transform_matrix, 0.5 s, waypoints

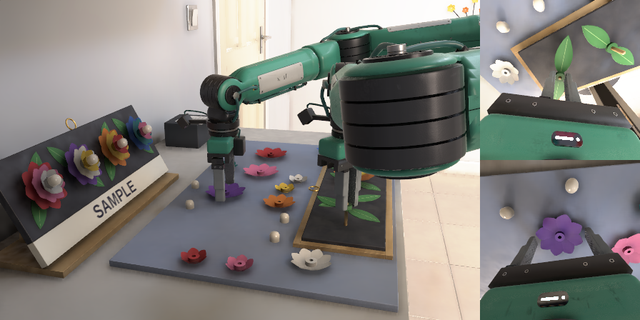R 702 46 31, -1 1 -100, 11 -99 -1, 92. L 433 158 75, -1 1 -100, -58 -81 0, 18. Base. Camera 390 943 418, 28 -90 -33, -96 -29 -2
right matrix: 0.994 0.113 -0.009 0.702 0.113 -0.994 0.011 0.046 -0.007 -0.012 -1.000 0.031; gripper: 0.092
left matrix: 0.814 -0.581 -0.007 0.433 -0.581 -0.814 0.009 0.158 -0.011 -0.004 -1.000 0.075; gripper: 0.018
base: 0.000 0.000 0.000

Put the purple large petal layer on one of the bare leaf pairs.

right matrix: 0.992 0.126 -0.011 0.702 0.126 -0.992 0.011 0.046 -0.010 -0.013 -1.000 0.030; gripper: 0.078
left matrix: 0.819 -0.574 -0.004 0.433 -0.574 -0.819 0.002 0.158 -0.004 0.001 -1.000 0.064; gripper: 0.014
